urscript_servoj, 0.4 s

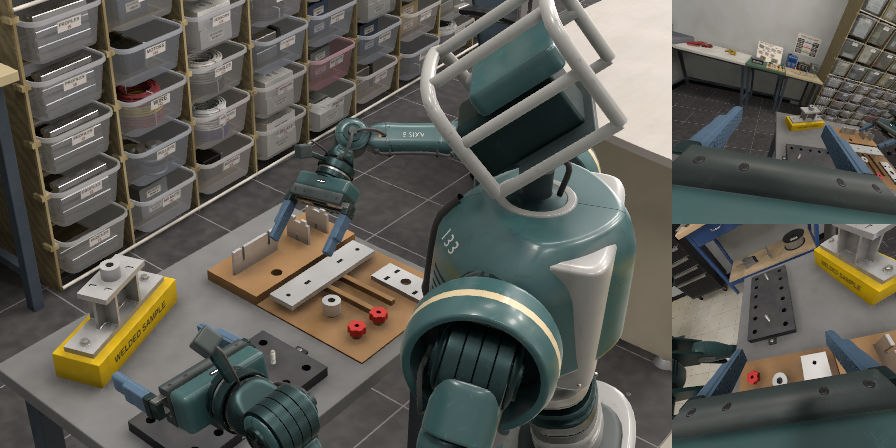R joints 26 69 -30 101 -62 65 -57, 444 -269 148, 18 77 -61, 93 -33 -14, 110. L joints 7 34 43 139 -100 81 -5, 395 317 363, 87 -46 -18, -46 -89 3, 110. Torso joints 420. Base. Camera -78 1122 1124, 27 -80 -54, -95 -31 0
servoj([0.4571, 1.2103, -0.5156, 1.7593, -1.0773, 1.1366, -0.9862]) # right
rq_move(0) # right
servoj([0.1267, 0.5870, 0.7592, 2.4339, -1.7418, 1.4093, -0.0959]) # left
rq_move(0) # left
set_torso([0.420])
set_base([0.000, 0.000, 0.0000])

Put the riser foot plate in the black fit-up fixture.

servoj([0.2848, 1.3294, -0.5372, 1.6012, -0.9026, 1.0509, -1.3688]) # right
servoj([0.1287, 0.5895, 0.7588, 2.4341, -1.7421, 1.4097, -0.0926]) # left
set_torso([0.419])
set_base([0.000, 0.000, 0.0001])
